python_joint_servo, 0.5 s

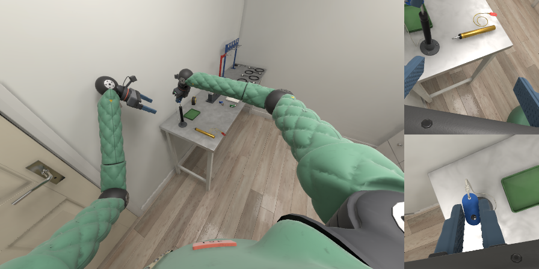R joints 76 30 -78 81 -110 66 15, 987 -75 227, 37 26 -89, 57 -82 0, 19. L joints 37 6 -6 101 -119 109 -41, 821 85 315, 11 -73 -67, -98 -17 3, 110. Torso joints 777. Camera 145 -22 737, 67 -18 -72, -25 -97 0
right.servo_j([1.320, 0.525, -1.370, 1.407, -1.924, 1.146, 0.270])
right.gripper.move(0.019)
left.servo_j([0.649, 0.110, -0.106, 1.769, -2.082, 1.899, -0.717])
left.gripper.move(0.110)
torso.move(0.777)

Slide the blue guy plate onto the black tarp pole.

right.servo_j([1.319, 0.526, -1.369, 1.407, -1.923, 1.145, 0.268])
right.gripper.move(0.000)
